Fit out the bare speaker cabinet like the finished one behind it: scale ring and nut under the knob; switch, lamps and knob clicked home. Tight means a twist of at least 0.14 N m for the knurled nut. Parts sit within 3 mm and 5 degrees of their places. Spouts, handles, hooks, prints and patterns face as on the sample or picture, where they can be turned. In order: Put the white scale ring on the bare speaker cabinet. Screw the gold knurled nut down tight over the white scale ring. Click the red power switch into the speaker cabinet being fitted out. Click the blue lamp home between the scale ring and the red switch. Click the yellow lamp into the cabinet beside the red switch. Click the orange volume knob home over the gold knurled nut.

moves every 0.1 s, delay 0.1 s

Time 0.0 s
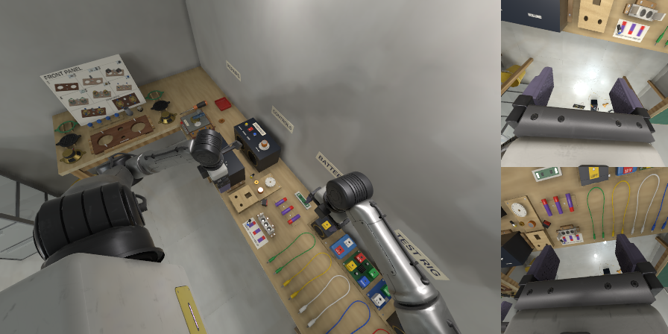C560 R559645292500600500554500416094e582605213 L473646323500600500554500416094e397630320

hold
B500500503
B501500512
B503500524
B504500537
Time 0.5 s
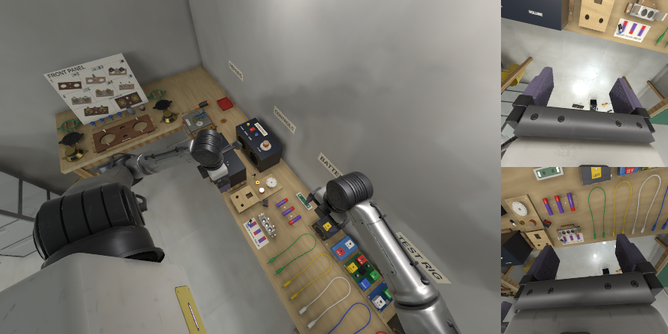C560 R559645291500600500554500416094e582605212 L473646323500600500554500416094e398630321

B506500548
B507499558
B508499566
B508499573
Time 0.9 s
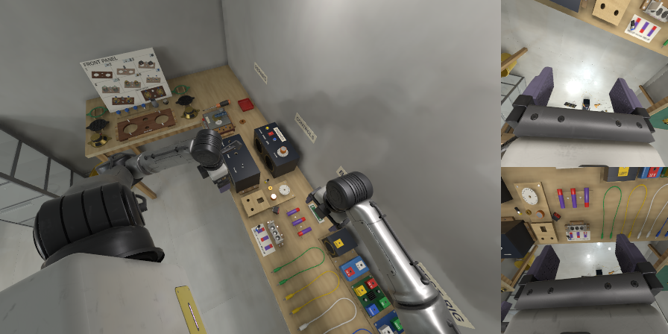C560 R559645292500600500554500416094e582605213 L473646323500600500554500416094e397630320

B509498578
B509498581
B509497581
B509496580
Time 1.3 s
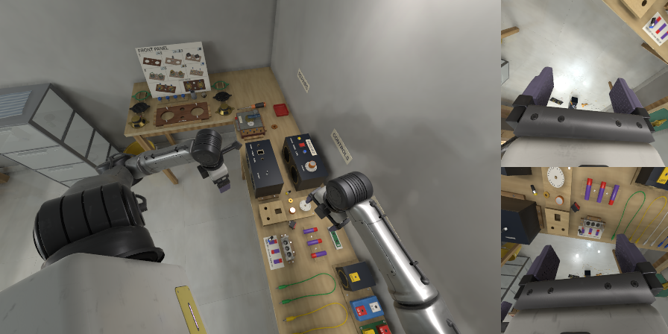C560 R559645291500600500554500416094e581605210 L473646323500600500554500416094e400630322

B509496577
B508497572
B506497565
B505496556
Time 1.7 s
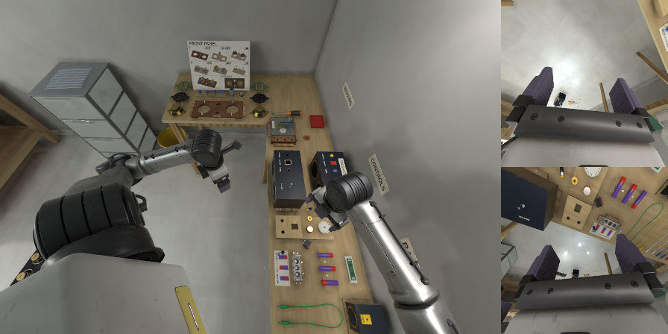C560 R559645292500600500554500416094e581605211 L473646323500600500554500416094e399630321

B504497546
B503498535
B502498524
B501499511
